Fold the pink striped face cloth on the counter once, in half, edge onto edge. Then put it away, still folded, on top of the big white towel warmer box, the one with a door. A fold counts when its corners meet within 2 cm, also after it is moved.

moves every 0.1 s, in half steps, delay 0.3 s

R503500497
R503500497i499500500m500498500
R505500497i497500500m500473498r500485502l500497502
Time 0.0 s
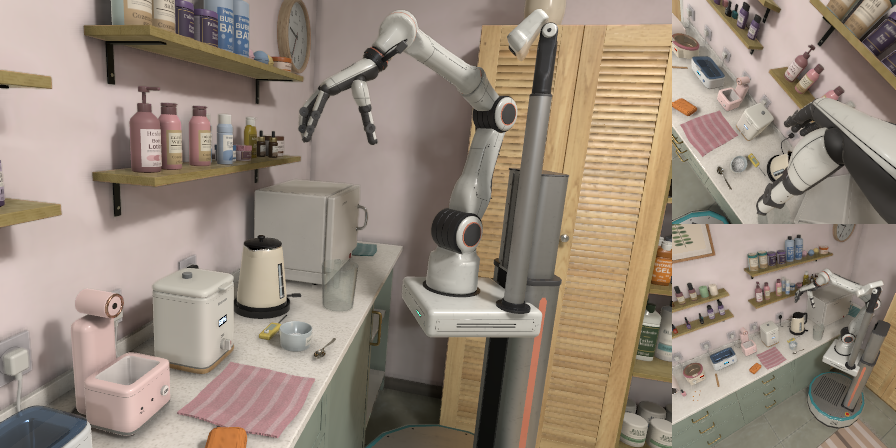C511 R503503542501600500401501489136t521485675i530648677m506649678r482650673l460647646e616482598

Ri494500500m501437479r501441491l502469509
R505500497i493500499m502424446r502417458l509424494
Rm503447440r503431425l510415454
Rm502479458r502470436l506447436
Rm501495484l501486452
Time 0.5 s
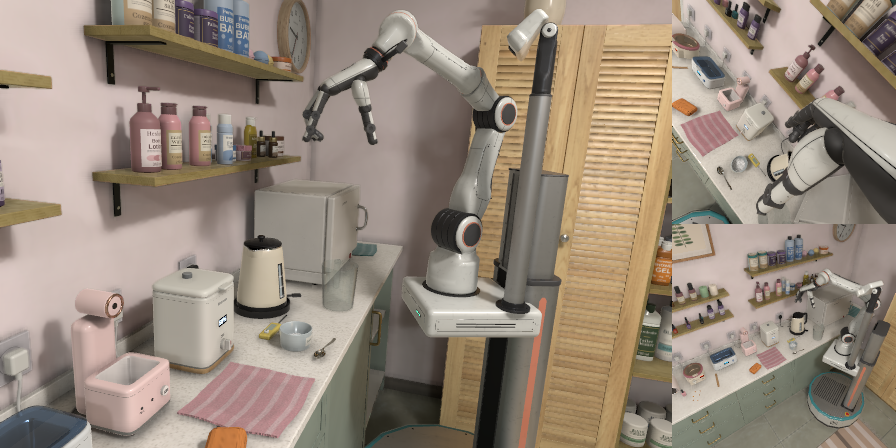C511 R503503541501600500401501489109t521484675i524647677m507583653r483587660l464607655e616482599

Rm500498491r501500492l500501482
Ri500501500m500500494r501500497l501502492
R500506494t500506501i500496500
R499516489500502503500t500511501i500490500
R501532477500504503500t500513501i500488500
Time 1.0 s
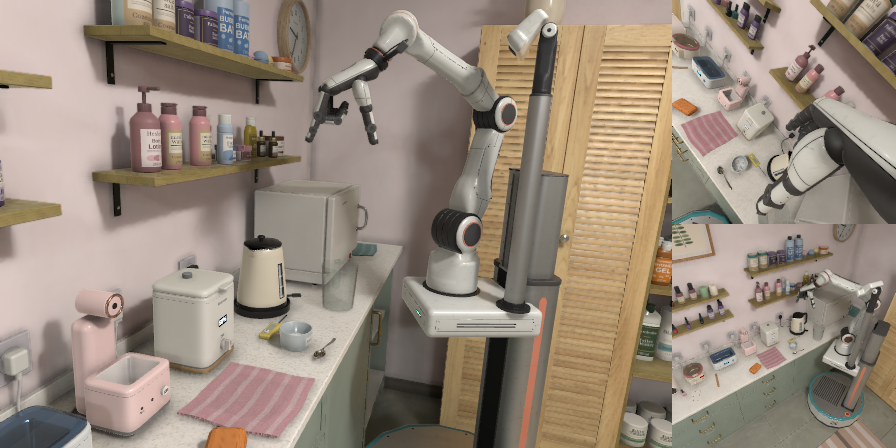C511 R503503541501600500401501489097t521484675i522643678m509562607r486557595l469554588e616482599

R504546464500504503500t500513500i500489500
R503564453500506506500t500512500i500488500
R504578446501508508500t500512500i500488500
R504582443499508507500t500513500i500489500
R502586439499508507500t500512500i500495500
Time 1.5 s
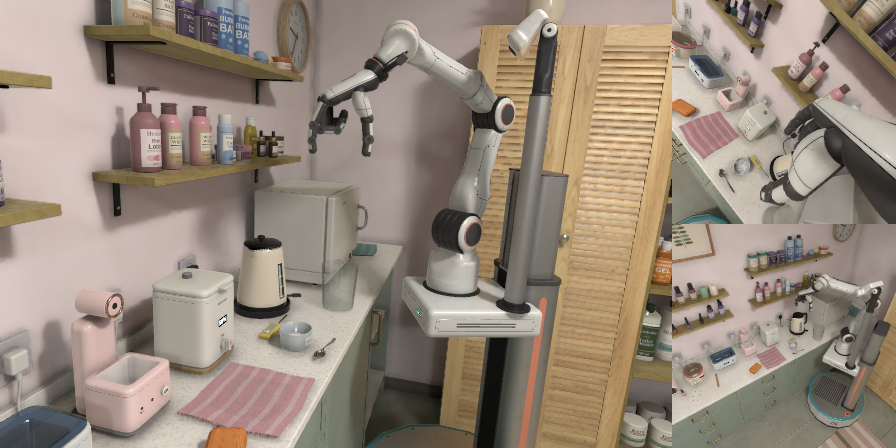C511 R503514534498600500400498493069t522503677i522626678m509562606r486557594l470555585e615482602

R502588439499508507500t500510500i500495500
R505588439499510507500t500503500i500496500
R503588440499510507500t500498500i499500500
R502586439499508507500t500506499i500493499m500500498r500500498l500500498
R502588439499508507500t500502500i500499500m500500499r499500500l500500499
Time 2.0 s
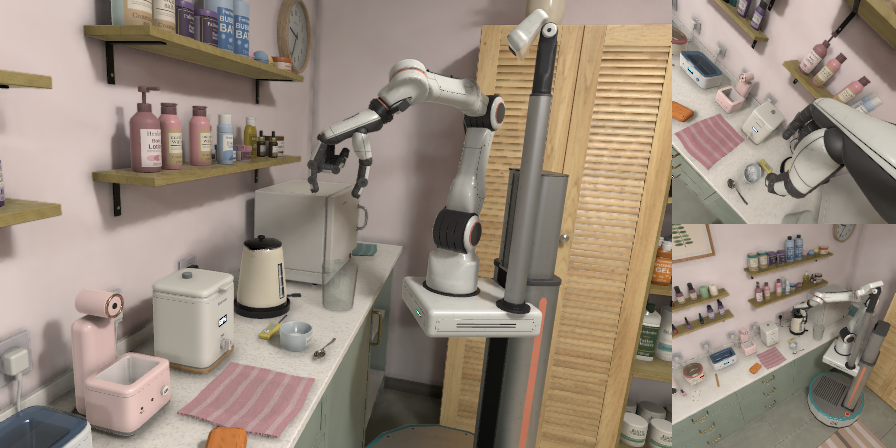C511 R503537519491600502400491502047t522519677i522614678m509562606r486557594l470555585e608481602

R502588439499508507500t500506500i500494500r500500499
R502588439499508507500t500499500i500502500m500500501r500500501
R503588440499508507500t500499500
R503590440499508507500
R502590442499508507500
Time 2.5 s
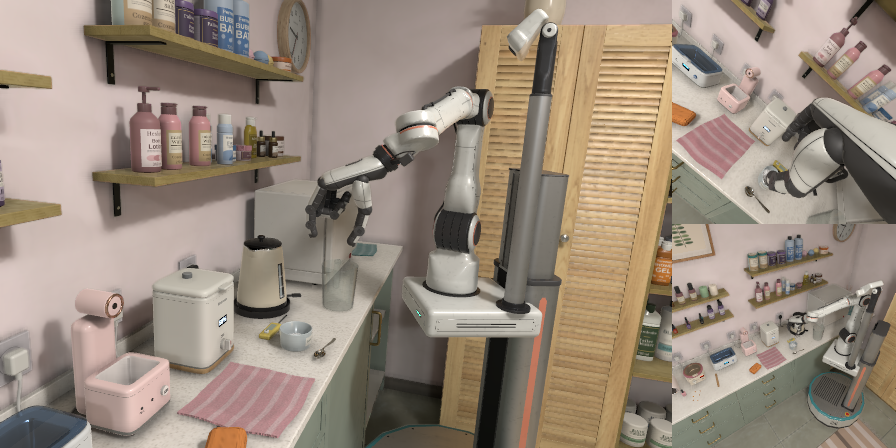C511 R502561503485599503402484510041t522523676i522609678m509562605r486557593l470555584e596478589

R501592446501508508500
R499594452499508510500
R498598459499506510500
R497598466500506513500
R496600473501506514500
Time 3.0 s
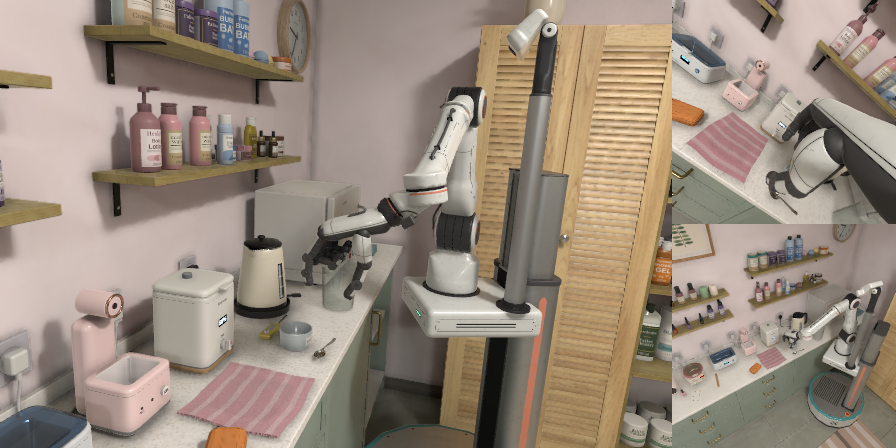C511 R502587488477597506404477518044t522521676i522612678m509562606r486557594l470555584e585480566

R496606481503504515500
R493606489503504515500
R492602494503504515500
R492592494501502514500
R495582496502502513500
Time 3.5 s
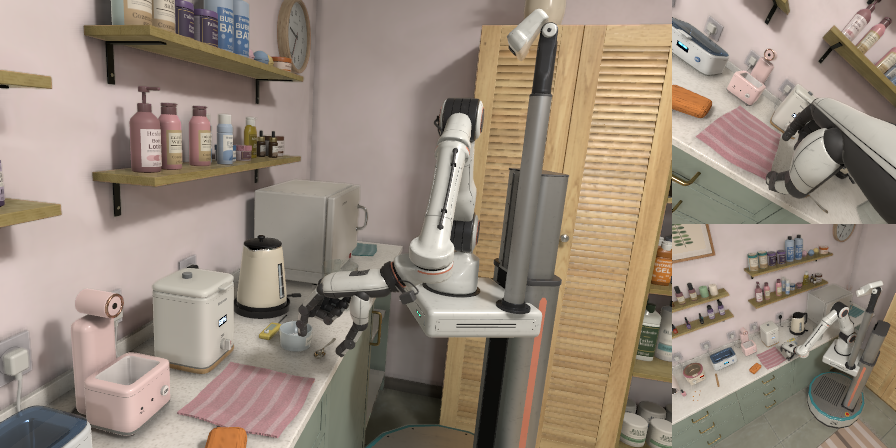C511 R499615483465593509409464522044t522521676i522612678m509562606r486557594l470555584e577491540

R497560497502502510500
R498542496502500507500
R500522497
R501508498
hold
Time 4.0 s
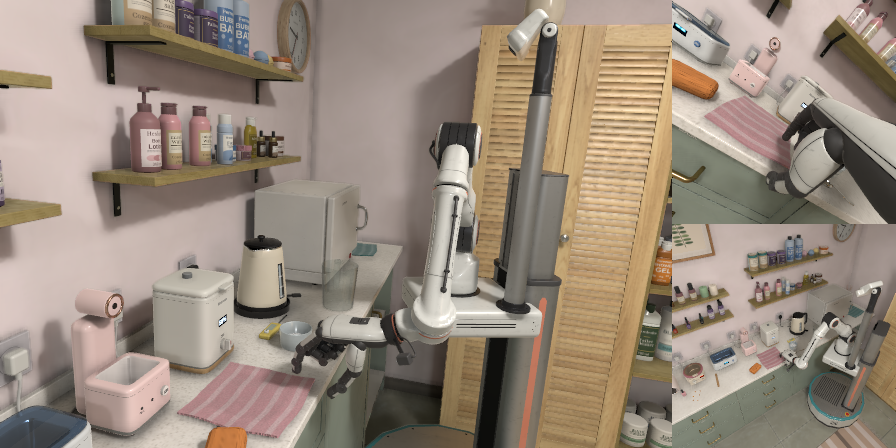C511 R497634482456589512414454523045t522521676i522612678m509562606r486557594l470555584e573505524

hold
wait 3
R504500498
hold
R503500497
hold
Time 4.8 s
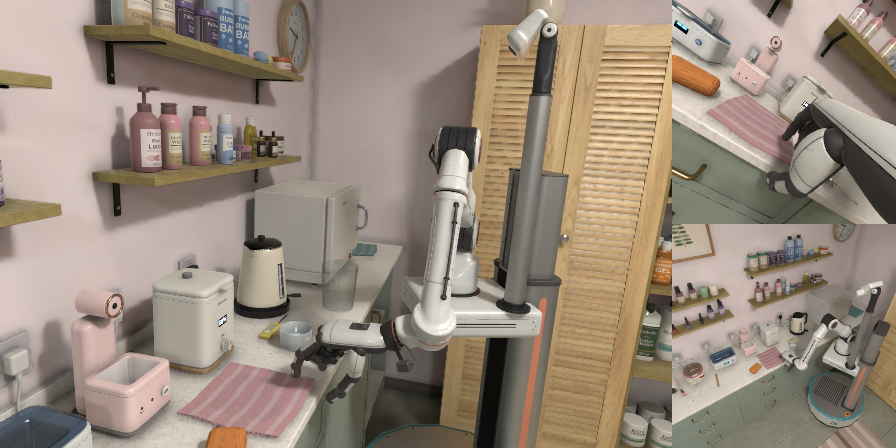C511 R497635482456589512414454523045t522521676i522612678m509562606r486557594l470555584e573505524

hold
R501502498
R500506500500500503500
R498510499
R498510499500500503500
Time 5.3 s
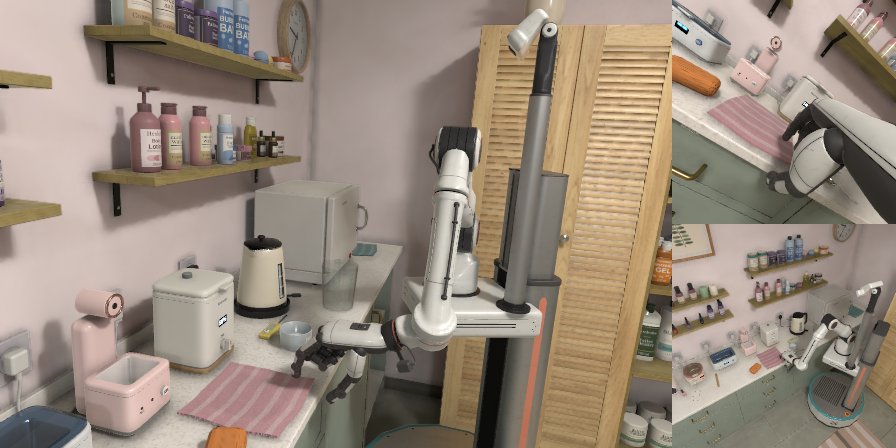C511 R497635482456589512414454523045t522521676i522612678m509562606r486557594l470555584e573506523

R497510500500500503500
R497510500500500503500
R497510500
R497510500502500504500
R497512500
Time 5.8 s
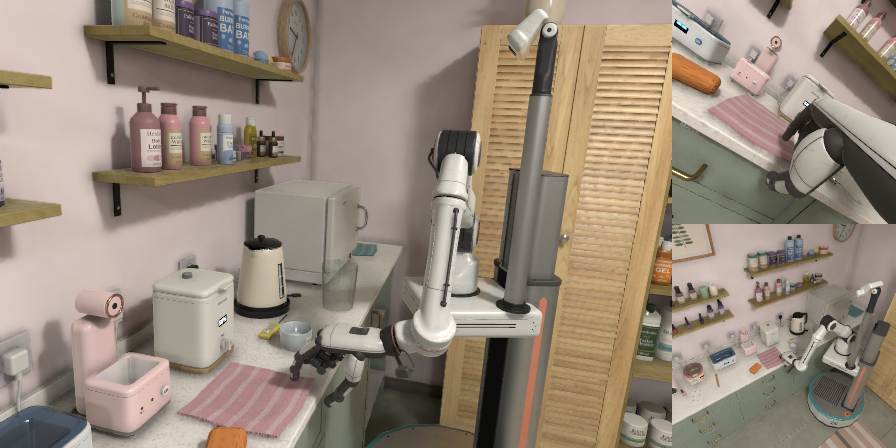C511 R496637482454588512415452523045t522521676i522612678m509562606r486557594l470555584e572508521

R498512499
R500510500
R501510498
R501512498
R501512498
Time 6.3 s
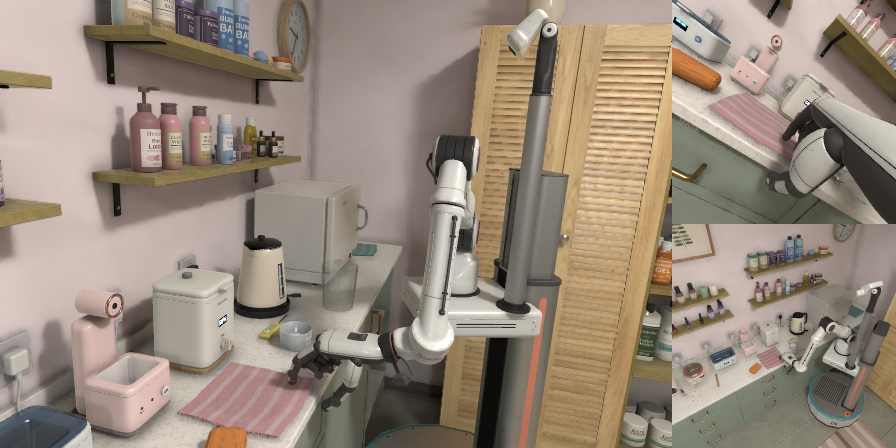C511 R494640482452587513416451522045t522521676i522612678m509562606r486557594l470555584e571511519

R501512498
R503512497
R503512500
R501500498
hold
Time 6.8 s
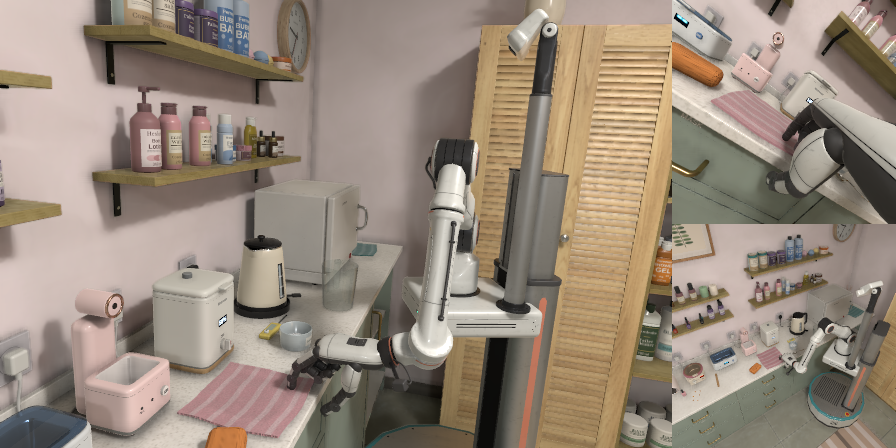C511 R494643482452587513416450523045t522521676i521613678m509562606r486557594l470555584e571513518

R500500500
R503500500500500500500
Ri500499501
R501502498i499499501
R501502498
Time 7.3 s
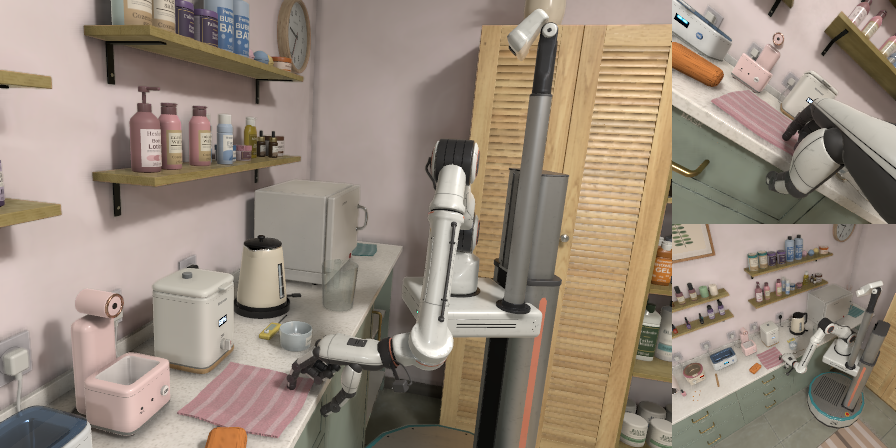C511 R494643482452587513416450522045t522521676i522613678m509562606r486557594l470555584e571513518

R508504496502500501500
R517506496502500504500
R525508492502500510500i500497499
R535510490504500514500
R543512486504500517500i501496499
R546512486504500517500
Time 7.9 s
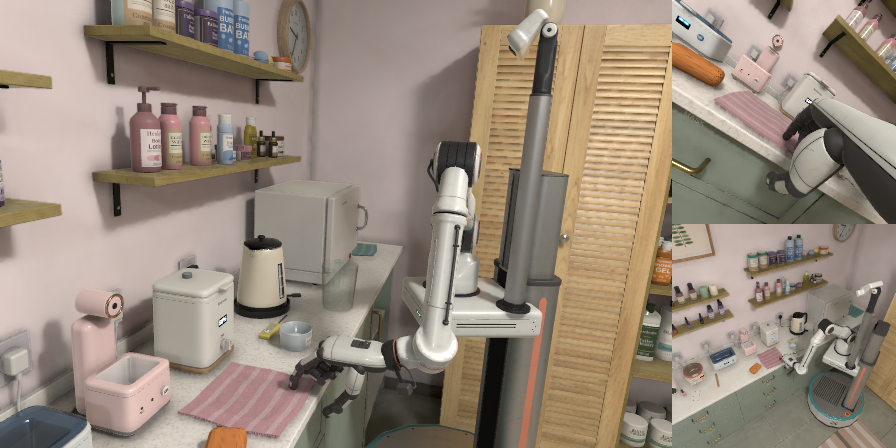C511 R497643482448585514418447522046t522521676i521614679m509562606r486557594l470555584e573515516

R539510488506500515500i501496500
R528510492504500514500
R514506496504500514500
R503502497504500514500
R487496502i500496500
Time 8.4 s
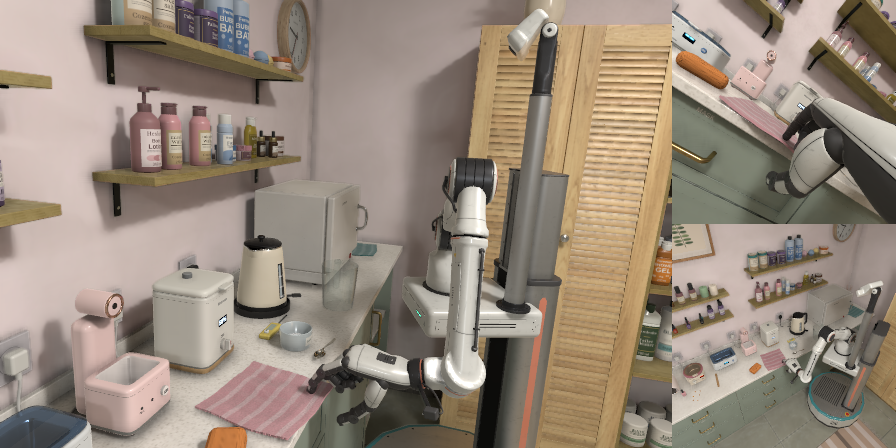C511 R506645479436575517427434520046t522521676i521613678m509562606r486557594l470555584e580524508

R476492506502500504500
R469490508i500499500
R471490507500500500500i500502500
R478492505i500503500
R487494502
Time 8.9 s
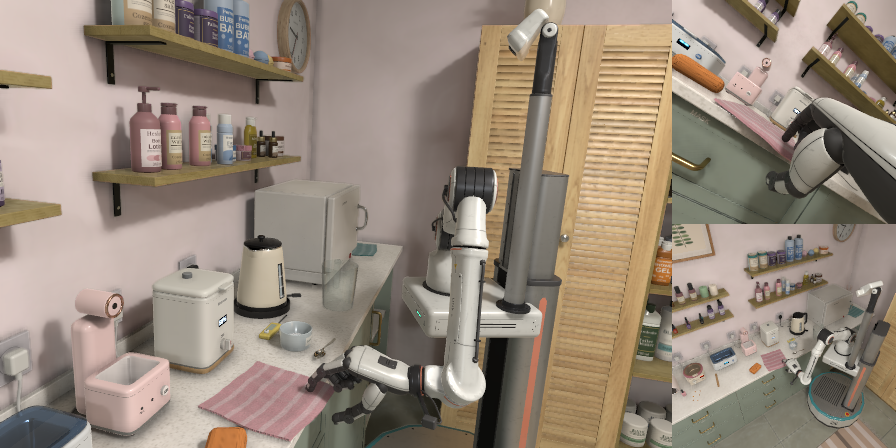C511 R501643481432570518432429518043t522521676i522609678m509562606r486557594l470555584e577527507

R494498500
hold
hold
hold
Rt500501500
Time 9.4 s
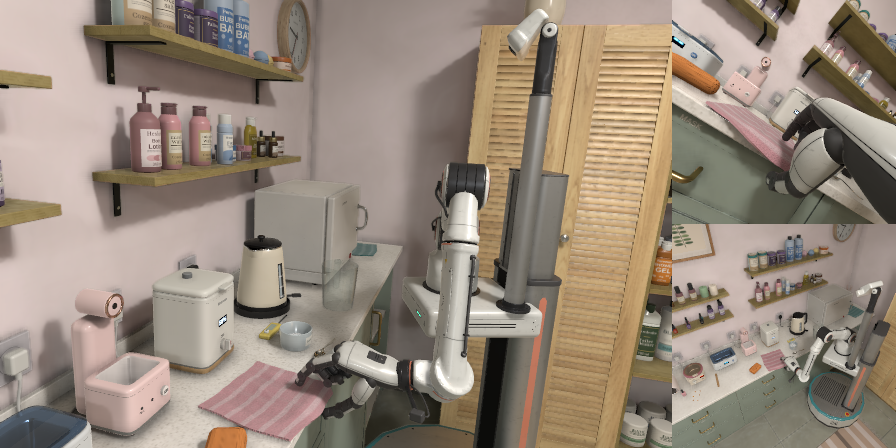C511 R497642482432571518431429518045t522521676i522612678m509562606r486557594l470555584e575525508

R501502498t500506500i500495500
R501504498
R500506500t500505500i500495500
R497504500t500504500i500495500
R497500500t500504500
R498494499t500504500i500496500
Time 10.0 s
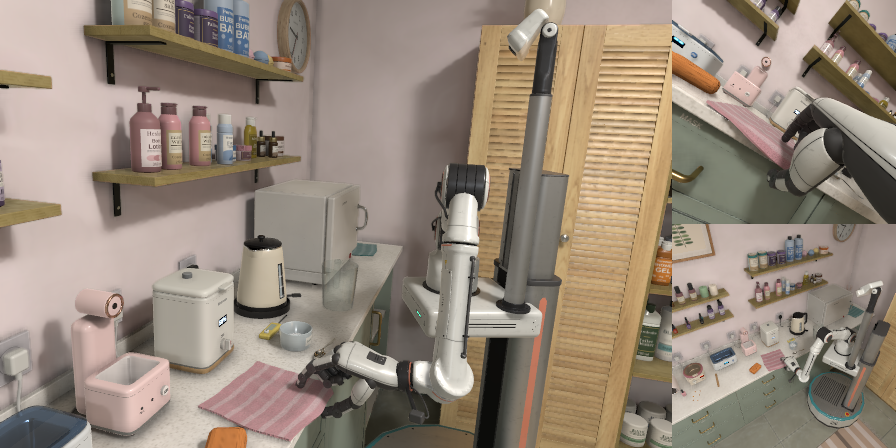C511 R497643482432571518432429518037t522527676i522607678m509562606r486557594l470555584e575526508

R501492498t499504500i499496500
R504492498t500504500i500496500
R507492498t500504500i500495500
R507492498t500504500i500495500
R507492498t500504500i500495500
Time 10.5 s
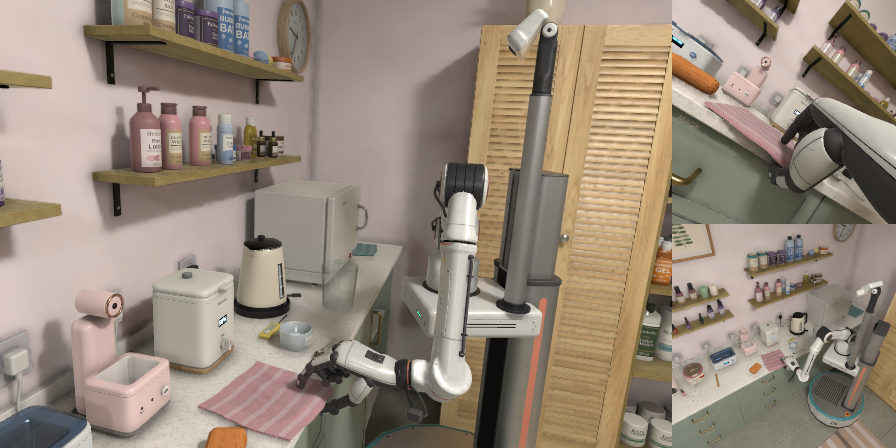C511 R496641482432571518432429518028t521532677i521601678m509562605r486557594l470555584e574525509

R505492497t500504500i500495500
R505492497t500504500i500495500
R505492497t500504500i500495500
R507492498t500504500i500495500
R507492498t500504500i500495500
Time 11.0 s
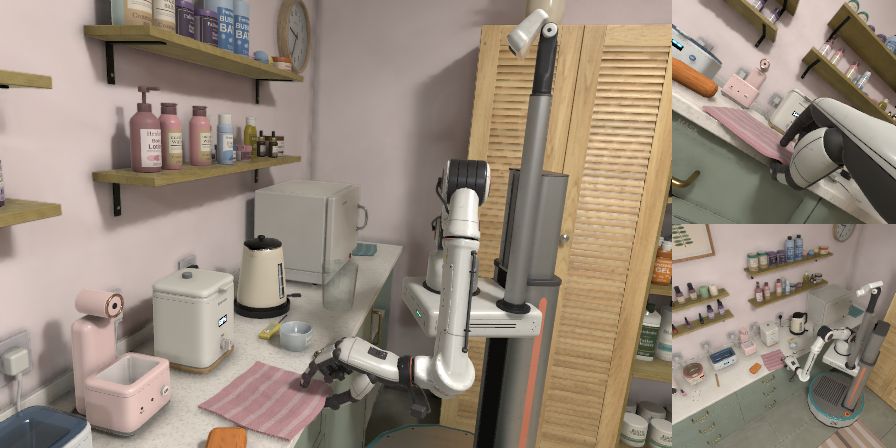C511 R498639481432571518432429518019t522538677i522594678m509562605r486557594l470555584e576523509

R505492497t500504500i500494500
R505492497t500504500i500494500
R505494497t499504500i500494500
R507496498t499504500i500494500
R507500498t500504500i501494500
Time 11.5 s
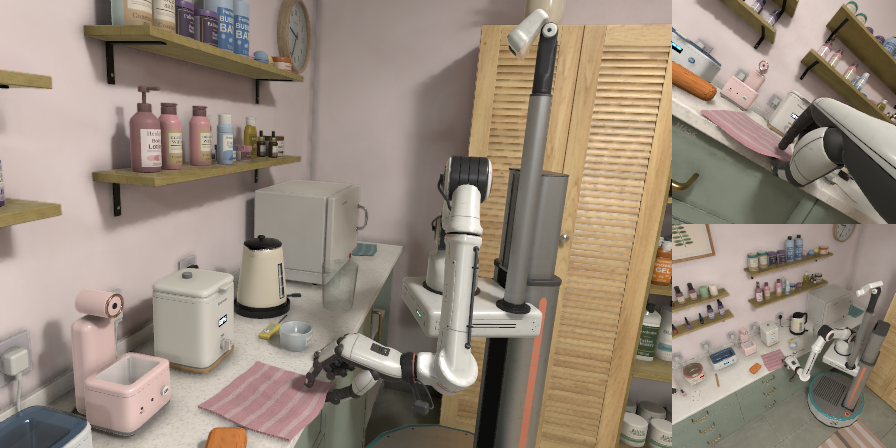C511 R499637481432571518432429518008t522544677i522586678m509562605r486557594l470555584e577521510

R505502497t500505500i501494500
R505504497t500505500i501494500
R507506498t500505500i501494499
R507504498t500505500i501493499
R505502497t500506500
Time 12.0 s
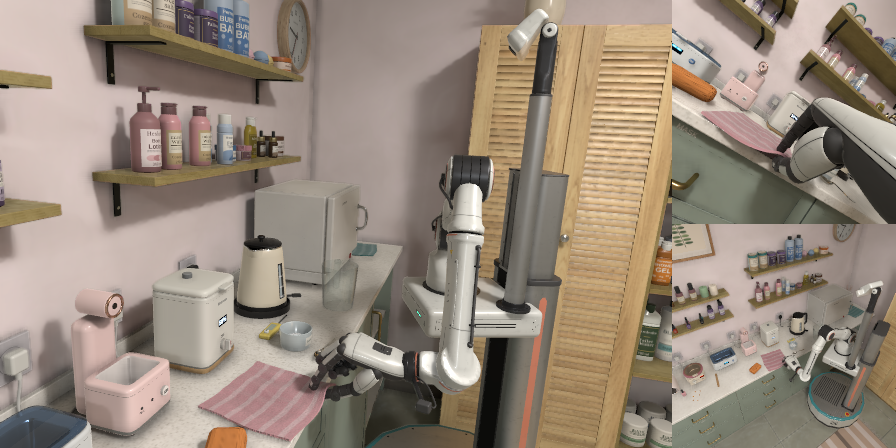C511 R500637481432571518432429518000t521551677i523577679m509562605r486557594l470555584e577521510

R500498497498502493500t500507499
R494492500496504486500t500509497i501491497m500500499
R490484502494504476500t501519493i503479492m500500496r500501497l501501497
R490480502490504468500t503529488i506469487m500499495r500500496l501501496
R487476502487506466500t503532487i506467486m500500495r500500496
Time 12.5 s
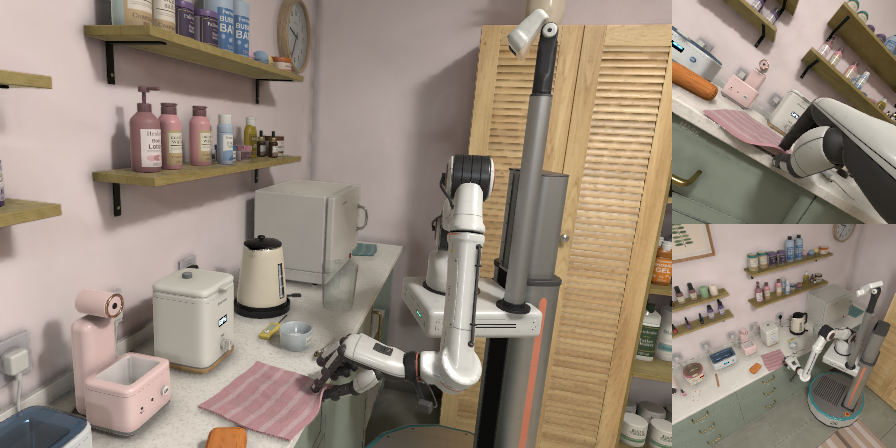C511 R500637481436574518429433520000t521553678i523576679m509562605r486557594l470555584e577519512

R486476504488506464500i506468486m500500495r500500496l501501496
R482478506488506464500m500500496r500500496
R481480507489506467500m500500496r500501496l500501497
R475480511487506466500m500500496r500501496l500501497
R471480512487506466500m500500496r499501496l500501497
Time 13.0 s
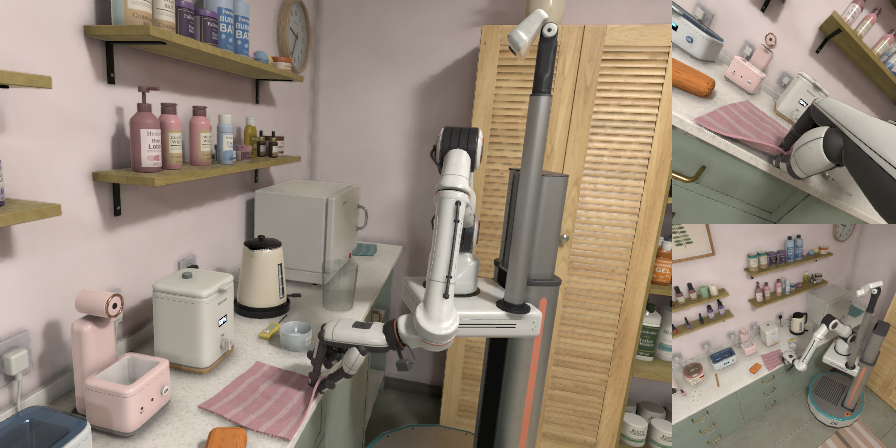C511 R498633482463592512413461530000t522553677i523574679m509562597r486557587l470557578e573503526

R468480513487506466500m500500496r499501496l500501497
R467480511487506466500m500501496l500501497
R464482514486508467500r500502498
R459484518485508469500m500502498r500502498
R443488528488512474500
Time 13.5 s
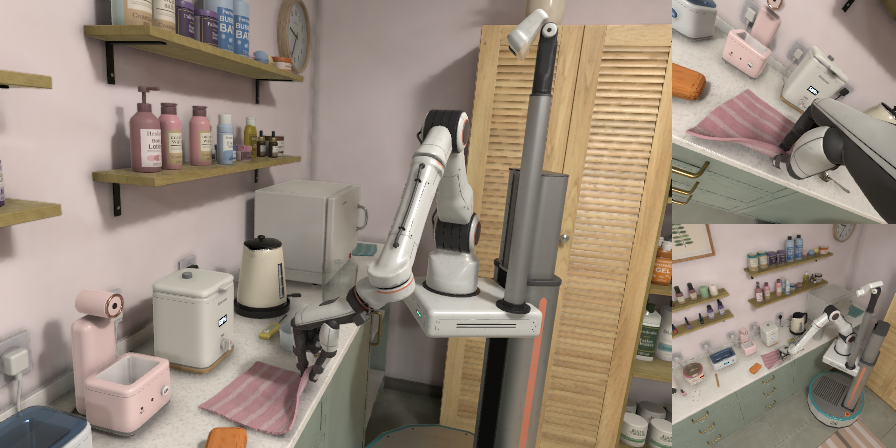C511 R491628485495600502408495538000t522553677i524574679m509562591r486558581l469559574e566495540

R425492533491516482500r499502499
R418500538496520492500
R421506541500522500500
R425510539505526507500
R432514537509530511500
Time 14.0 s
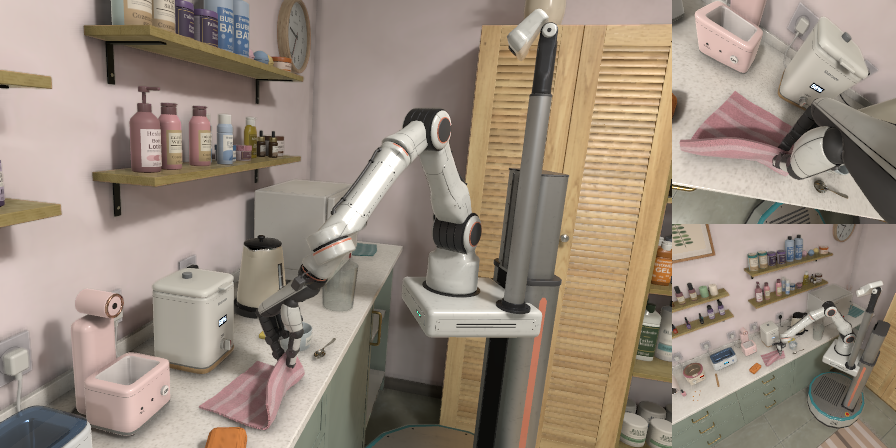C511 R475626492516598491415518550000t521553677i524574679m509564589r485561580l469559572e555497546

R450514528508526512500
R467512517507518511500
R485506508505510507500
hold
hold
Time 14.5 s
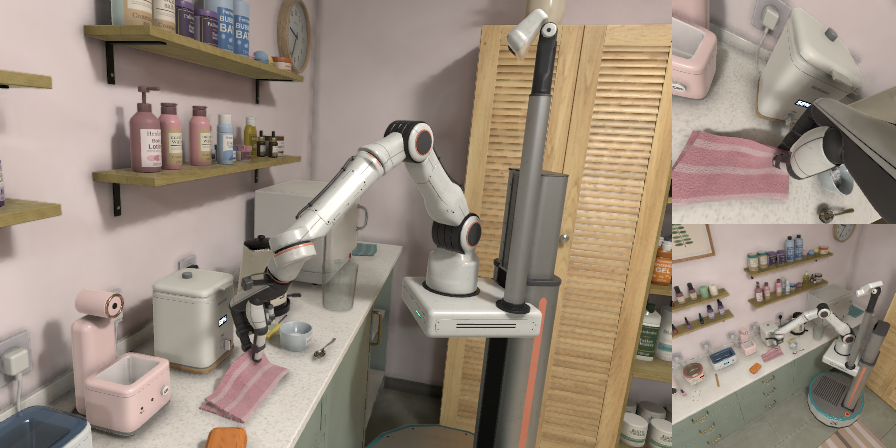C511 R458629500507599493427510568000t521553677i524574679m509564589r485561580l469559572e546504543

hold
hold
R501504498500492500500
R498508499498482499500
R499512502498474496500
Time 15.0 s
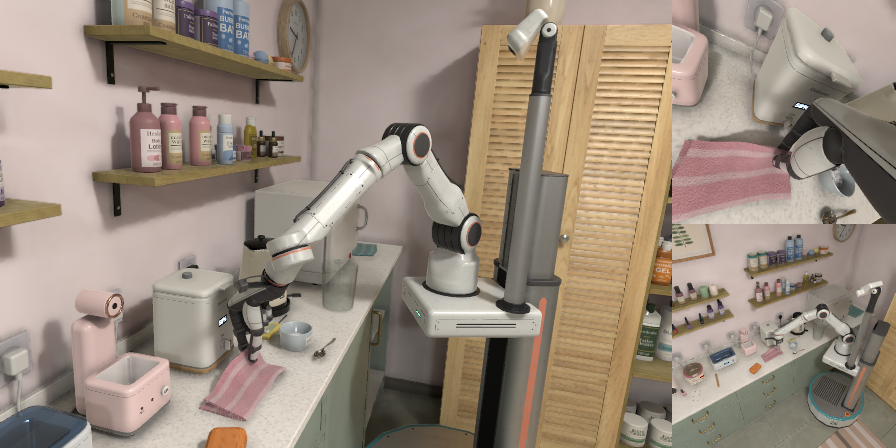C511 R457629501506600494428509569000t521553677i524574679m509564589r485561580l469559572e546505543

R497514503497472495500
R497514503497474497500
R499512502497478497500
hold
hold
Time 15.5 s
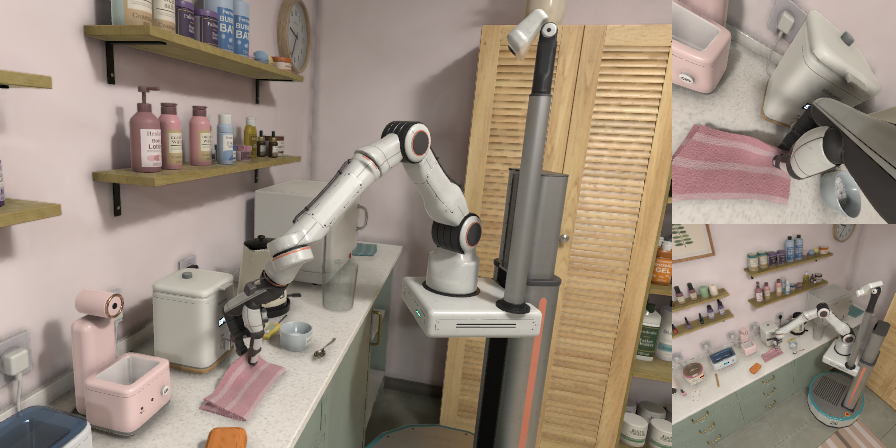C511 R456632502511599494415513551000t521553677i524574679m509564589r485561580l469559572e545503545

R503500497499500502500
hold
hold
Rt503532488
Rt502522492i503481492m500500503r500499502l501499502
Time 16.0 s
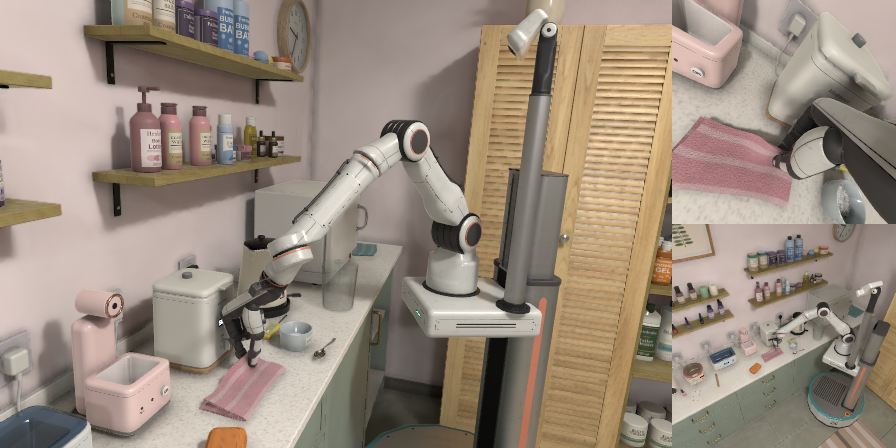C511 R456633501512599493413514547000t521553677i524574679m509564589r485561580l469559572e545503546

Rt501503497i500502498m500498509r500497509l501499505
Rt500489499i498514500m500496512r500498507l502496508
Rt500486500i498518500m500498511r500498510l501497509
Rt500486501i498517500m500500507r500499507
Rt500495501i499507500r500499504l500500504
Rm500500502r500500502
Rt500501500i500499500
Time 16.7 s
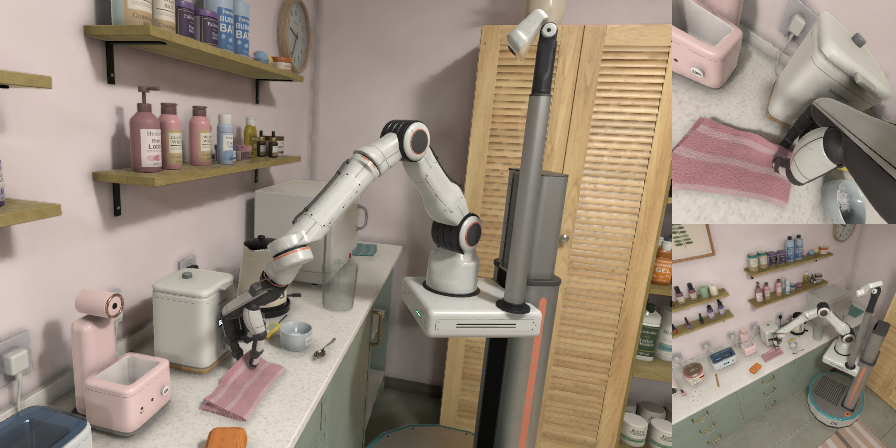C511 R456633501512599493413514547011t521542676i522589678m509561603r486557591l470555582e545503546

hold
R503498500
R504488498503500503500
R505476497503500505500
R512466495505496510500
R521462494505494510500
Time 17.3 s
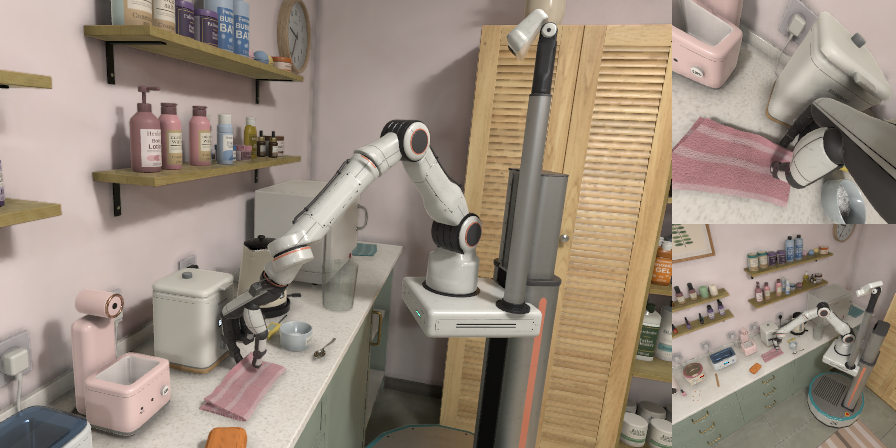C511 R456632502511599494413513547015t521540677i522592678m509561605r486557594l470555585e546502546

R537472490503488505500
R551488486501484498500
R557496485500482497500
R554498485498482496500
R553504487498482496500
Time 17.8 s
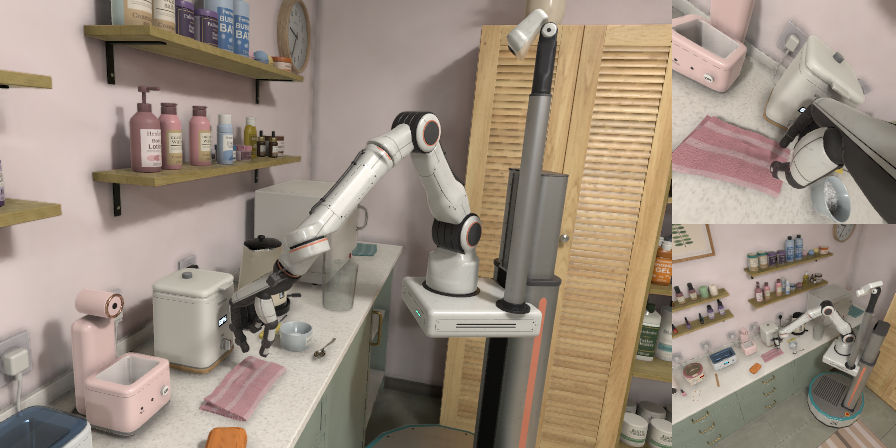C511 R463625500506600497408507539015t521540677i522592678m509561605r486557594l470555585e553496549

R546512489498484496500
R528520492
R510520495500498497500
R503514497
hold
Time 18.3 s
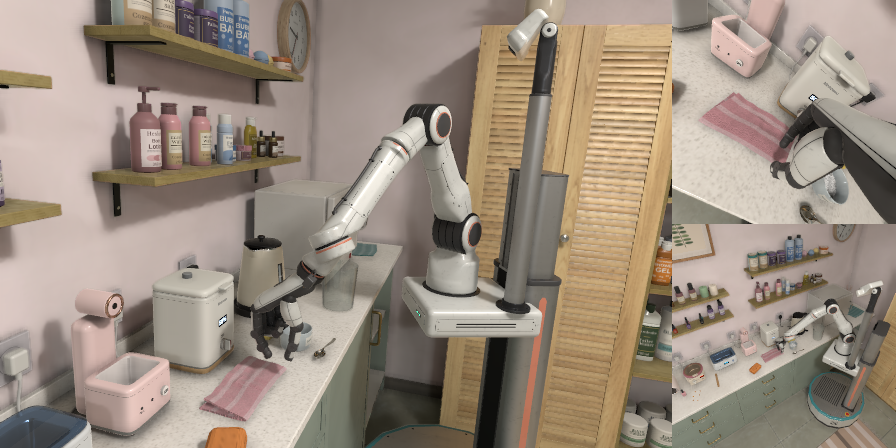C511 R475627497509600497404510526015t521540677i522592678m509561605r486557594l470555585e559492551

hold
R503500500t500497500i500503500
R503506500t500492500i500508500m499500500
R501510498t500491500i500509500
R501512498
R501510498i499503500m501500500
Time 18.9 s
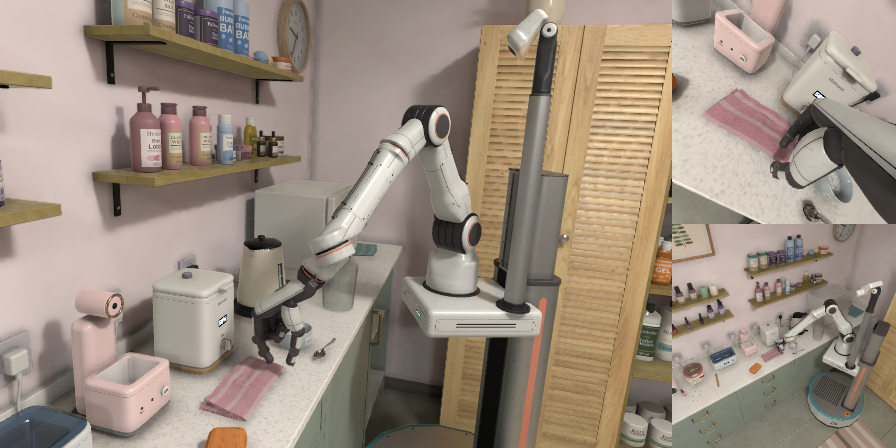C511 R475629497510599497404511526018t521539677i522594678m509562606r486557594l470555585e558493550

R501510498
R501512498
R501512498
R503512500
R504510498m499500500
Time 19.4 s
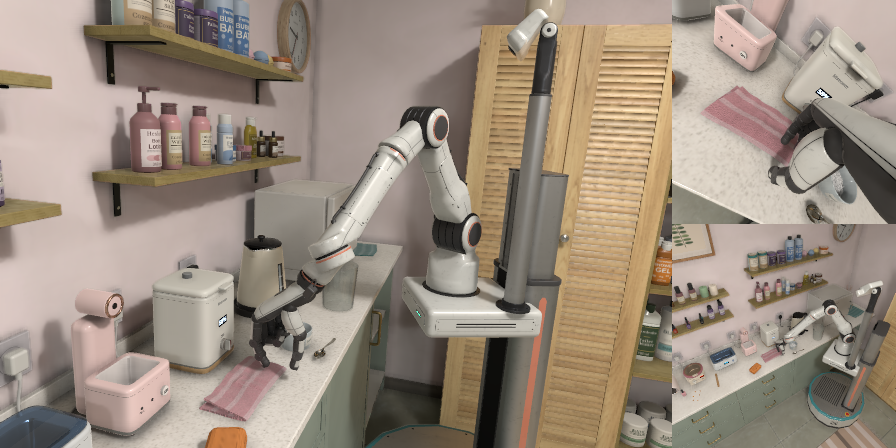C511 R475632497510599497404511526030t521531677i521602678m509562606r486557594l470555585e557494548

R504510498
R501512498
R501512498
R501500498
R504498498
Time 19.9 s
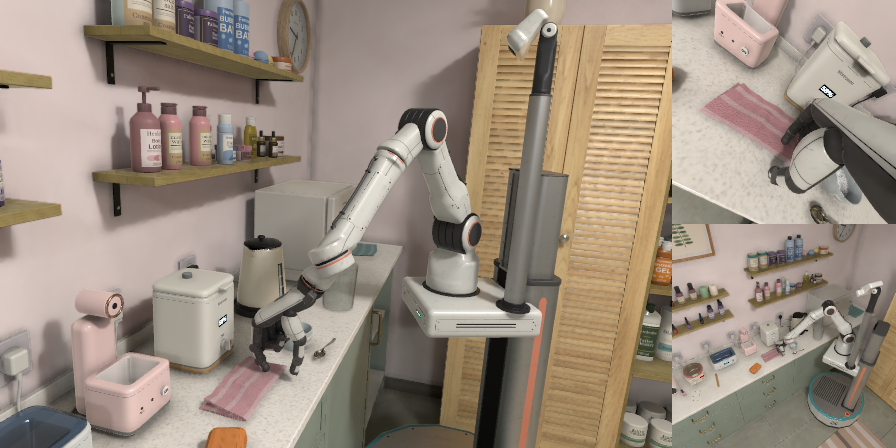C511 R475635497510599497404511526030t521531677i521602678m509562606r486557594l470555585e555496547

hold
hold
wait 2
R518502491
R537502481
R558502468
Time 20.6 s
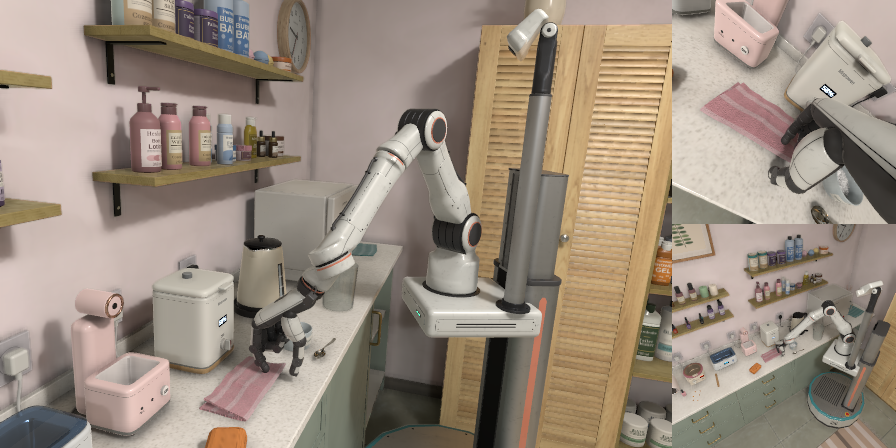C511 R475635497510599497404510526030t521531677i521602678m509562606r486557594l470555585e556496547

R576504457502500501500
R587508440504500514500
R588512427508500528500i500499500
R578516420511500533500
R563516419511500533500i500498500
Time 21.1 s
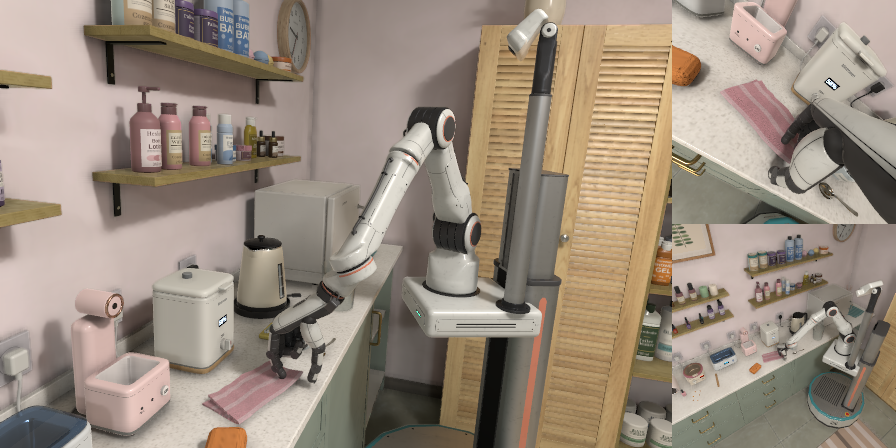C511 R491635488505600498404505526030t521531677i521603678m509562606r486557594l470555585e563494543

R543518434509498533500
R529516454509498533500
R518512473510500535500
R512506486509500536500i500498500
R507508498509500536500
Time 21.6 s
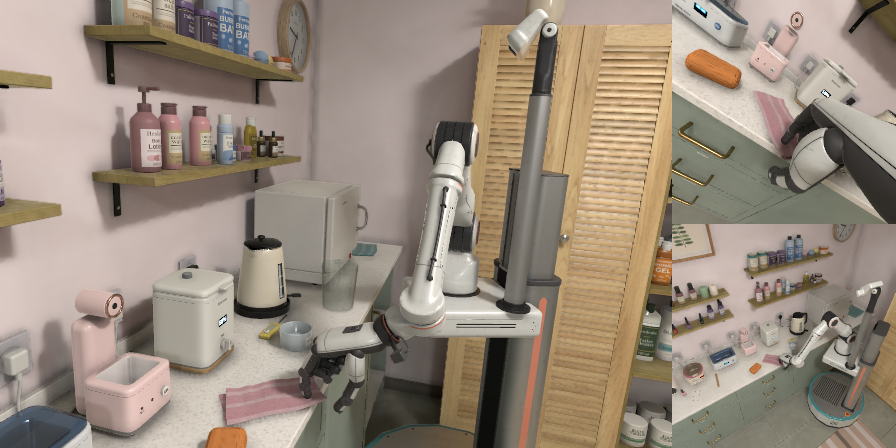C511 R503638472473596508407472525030t521531677i521603678m509562606r486557594l470555585e573505524

R507510504509500536500i500499500
R507514504510500537500i500500499
R506514502510500535500i500501500
R504512501506500521500
R502506501502500510500
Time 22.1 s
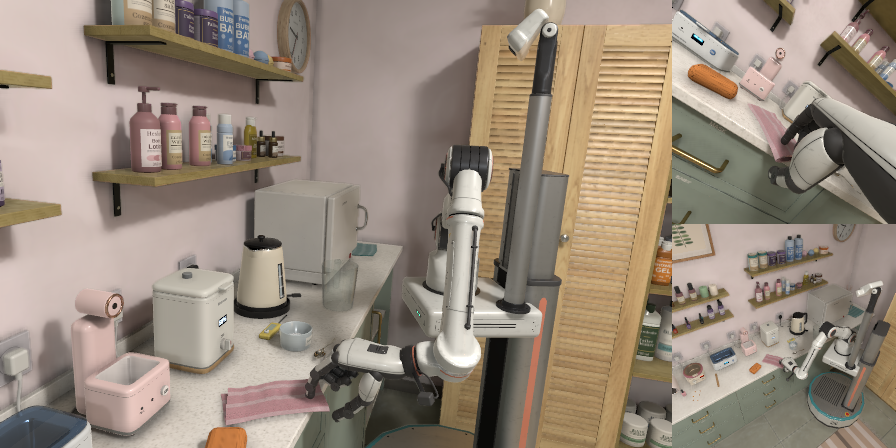C511 R503639471443581516422441521029t521531677i522602678m509561605r486557594l470555585e578519511

hold
hold
R500506500504500514500t500503500i499497500
R500510503510500529500t500506500i499494500
R500514503510500537500i500494500
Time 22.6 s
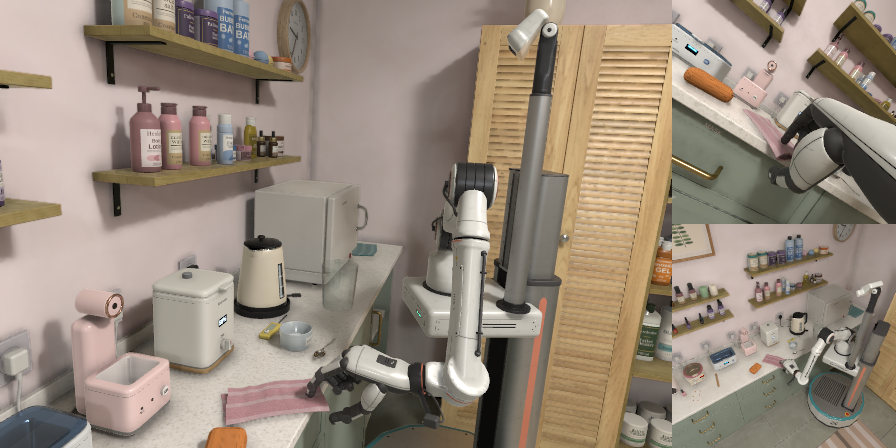C511 R503640472435574518429433519030t521531677i522603678m508561605r486557594l470555585e579525508

R499512504510498537500t500505500i500493500
R498512506510498535500t500504500i500493500
R500510506507500532500t500504500i500493500
R500506503503500521500t500504500i500493500
R500500500t500505500i500493500
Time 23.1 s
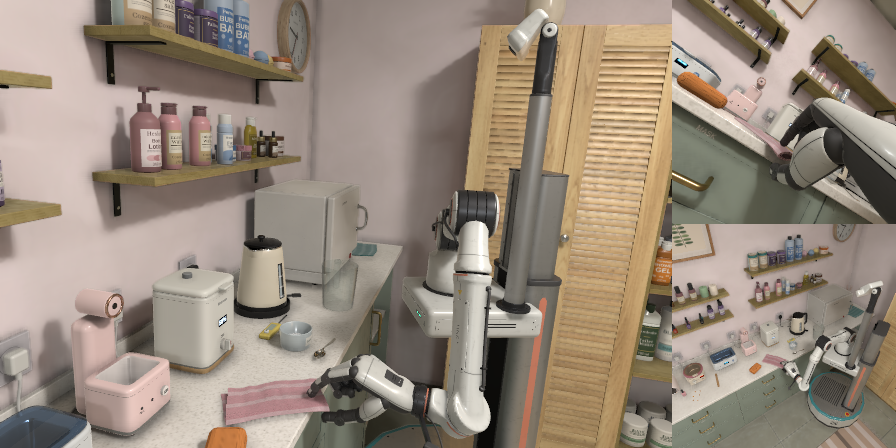C511 R501641474417550523451414512019t521538677i522595679m509561605r486557594l470555585e579543500

R500494500t500505500i501492500
R500494500t500505500i501492500
R501494498t500505500i501492499
R501496498t500505500i501491499
R501496498t500505500i501492499
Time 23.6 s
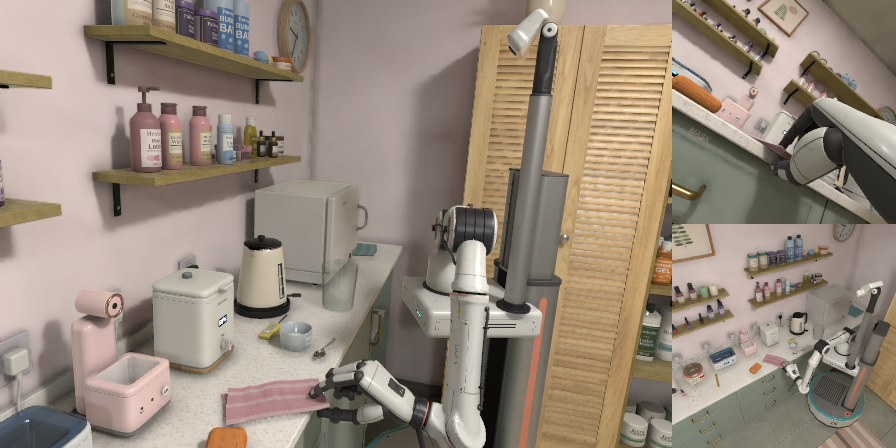C511 R500641474412542523459409511007t522545677i522585679m508562606r486557594l470555585e578548499

R501496498t500505500i501493500
R501496498t500506500i501492499
R501496498t499506499i501491498
R501496498t499508499i500495499
Rt500508498i502490497
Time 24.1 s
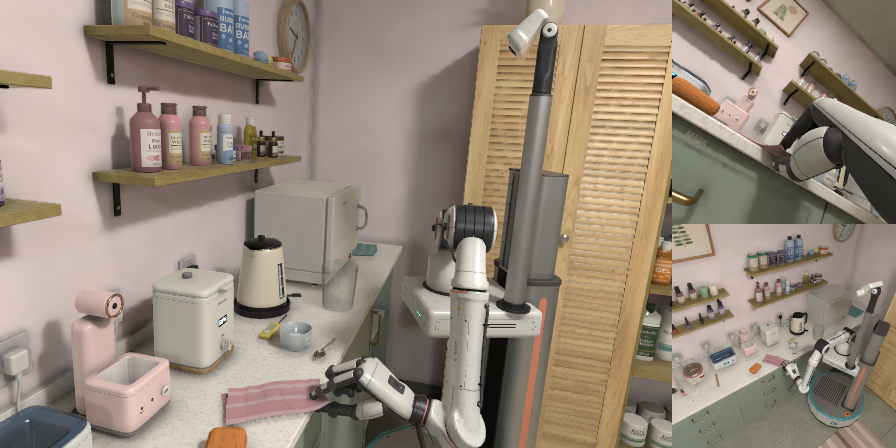C511 R500639474412542523459409511000t522551678i523578680m508562606r486557594l470555585e578547499

Rt501518494i504479493m500500496r500500497l500501497
R503500500t502529489i505469487r500500496l501500496
Rt502533487i505466485m501500495r500500496l501501496
R501498498m501500495r500500496l501501496
R498486499501500496500i504466485r500500496
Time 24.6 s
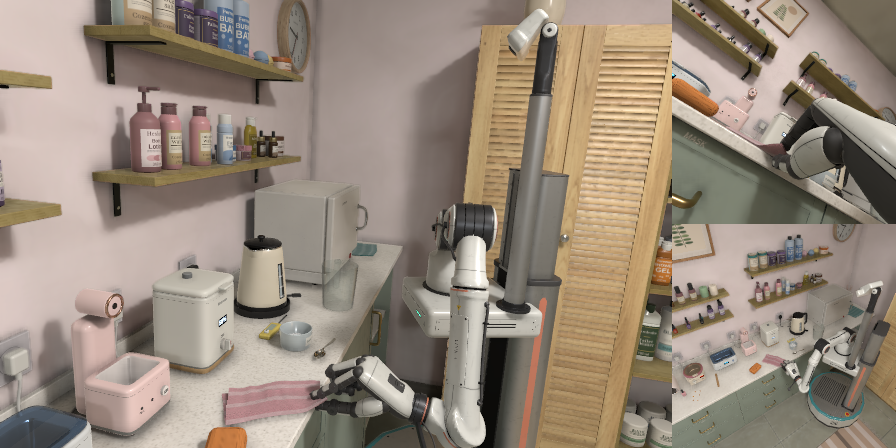C511 R500639474412542523459409511000t523553677i525575679m508562602r486557591l470556582e578546499

R494472500498500490500m500500496r500501496l501501497
R487452502494500485500m500500496r500501496l500501497
R481434504494502482500m500500496r500501496l500501497
R472418508494502479500m500500496r500501496l500501497
R464410512494502479500m500501496r500501496l500501497
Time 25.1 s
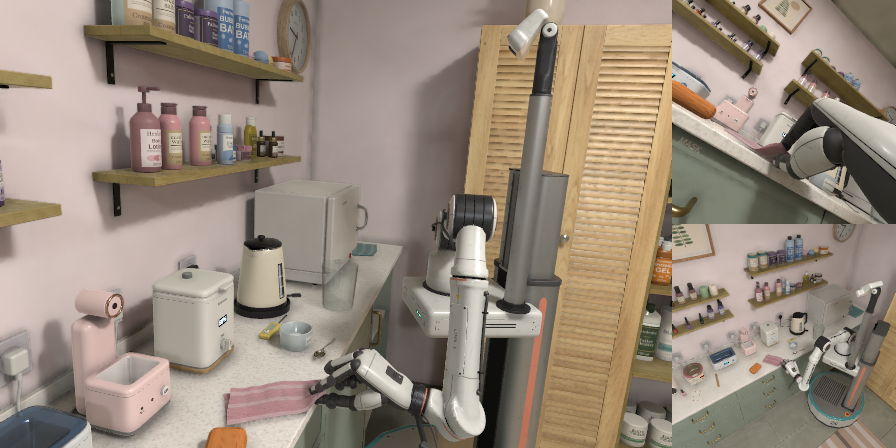C511 R499633475415548522453412512000t522553677i524575679m509562595r486558585l470558577e578537502

R460404513496504481500r500501497
R460406513496506481500m500502498r499502498
R460406513494506482500
R459408515494504485500m500501499r499502499
R460408519494506485500
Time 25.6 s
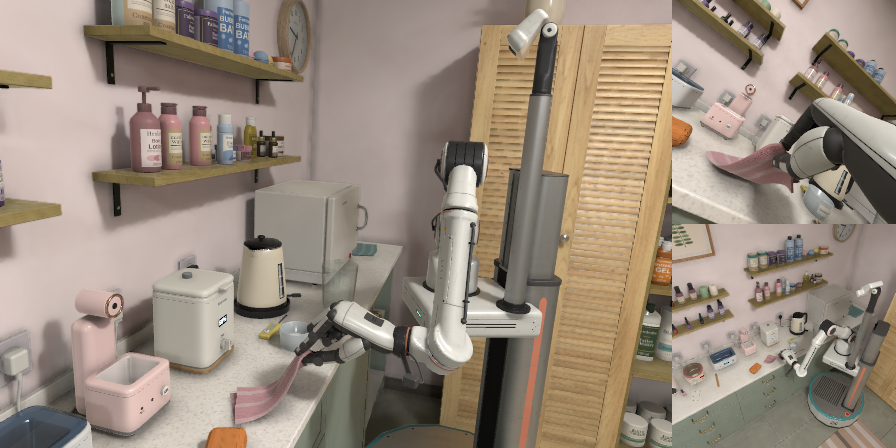C511 R489610478427565522437424519000t522553677i524575679m509563590r486559580l469559573e575509520

R462406526494508485500
R467408530494510485500
R470412532496510486500
R474422531496510489500
R478434529496510492500
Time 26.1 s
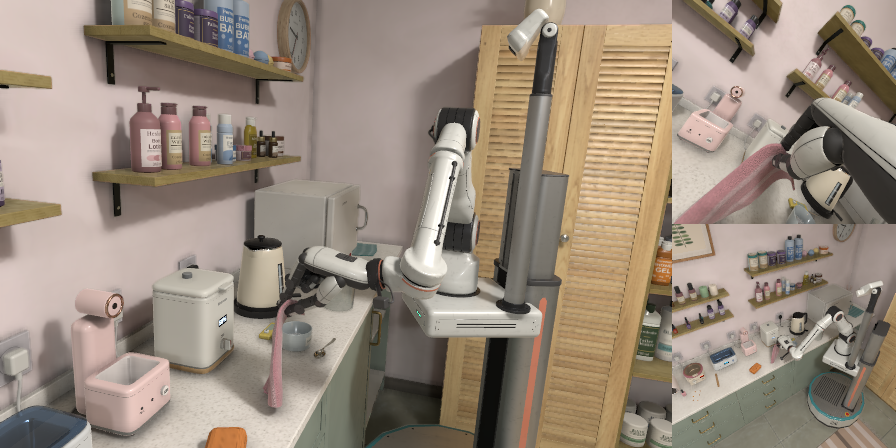C511 R478585485441577522428437527000t522553677i524575679m509564589r485561580l469559573e575492540

R486454520497508495500
R493468512498506496500
R498484506
hold
hold
